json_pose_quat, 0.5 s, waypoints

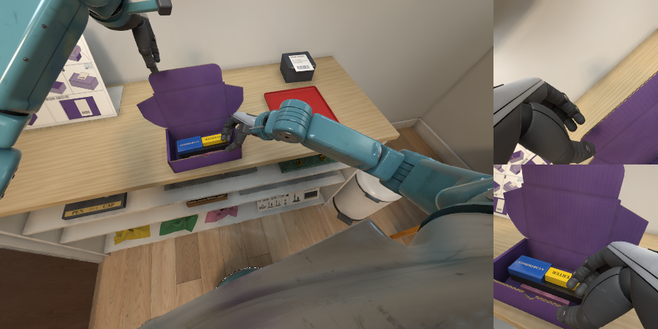R 499 -110 95, 8 57 -82, 99 -14 0, 26, tips 15 26 124, 21 67 125, 4 68 125. L 636 2 282, 6 -1 -100, -99 15 -6, 26, tips 15 -26 125, 21 -67 125, 4 -67 126. Base. Camera 156 -27 528, 49 -21 -85, -39 -92 0
{"right": {"position": [0.499, -0.110, 0.095], "rotation": [0.198, -0.719, -0.627, -0.226], "gripper": 0.026, "thumb": [0.015, 0.026, 0.124], "index": [0.021, 0.067, 0.125], "middle": [0.004, 0.068, 0.125]}, "left": {"position": [0.636, 0.002, 0.282], "rotation": [0.022, -0.653, 0.757, -0.023], "gripper": 0.026, "thumb": [0.015, -0.026, 0.125], "index": [0.021, -0.067, 0.125], "middle": [0.004, -0.067, 0.126]}, "base": [0.000, 0.000, 0.000]}

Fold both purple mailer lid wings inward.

{"right": {"rotation": [0.197, -0.719, -0.627, -0.225], "middle": [0.004, 0.069, 0.125]}, "left": {"position": [0.649, -0.010, 0.285], "rotation": [0.026, -0.658, 0.752, -0.027], "index": [0.021, -0.068, 0.126], "middle": [0.004, -0.067, 0.125]}}
